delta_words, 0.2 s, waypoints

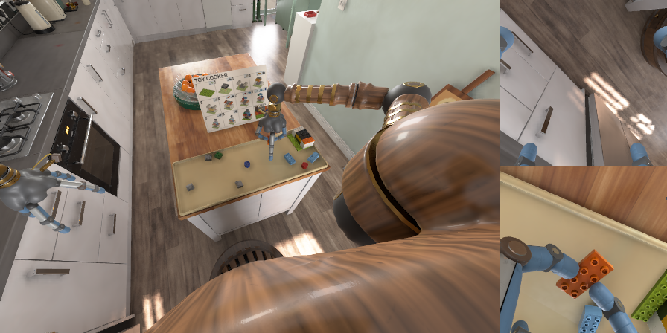R 112 706 608, 1 100 -2, 100 -1 -4, 25, tips 0 -21 163, 122 0 175, 0 23 164, -129 0 171. L -683 603 216, 0 100 0, 91 0 42, 195, tips 0 110 179, 110 0 179, 0 -110 179, -110 0 179. Camera 765, 0 85 52, 100 0 0

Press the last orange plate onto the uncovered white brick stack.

R right 40 up 10 away 20 tipnear 1 cw 16 tipright 1 close 15t500503497i500500500m500494497r496500497 L right 0 tipaway 0
